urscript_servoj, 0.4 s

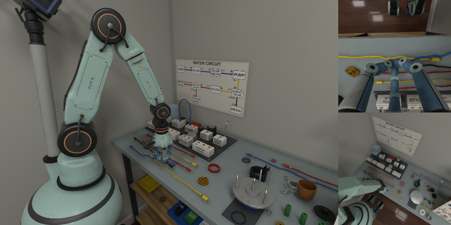R joints 17 12 140 5 20 -81, 277 -91 76, 0 -1 -100, 51 86 -1, 0, tips 0 -7 147, 6 1 145, -9 6 148. Torso joints 274. Base. Camera -147 -632 590, 61 70 -38, 74 -67 -5
servoj([0.2918, 0.2134, 2.4479, 0.0944, 0.3482, -1.4083])
rq_move(255)
set_thumb([0.000, -0.007, 0.147])
set_index([0.006, 0.001, 0.145])
set_middle([-0.009, 0.006, 0.148])
set_torso([0.274])
set_base([0.000, 0.000, 0.0000])

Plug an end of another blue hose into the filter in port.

servoj([0.2907, 0.2164, 2.4325, 0.0911, 0.3627, -1.4085])
rq_move(211)
set_thumb([0.000, 0.016, 0.132])
set_index([-0.019, -0.011, 0.126])
set_middle([0.019, -0.011, 0.124])
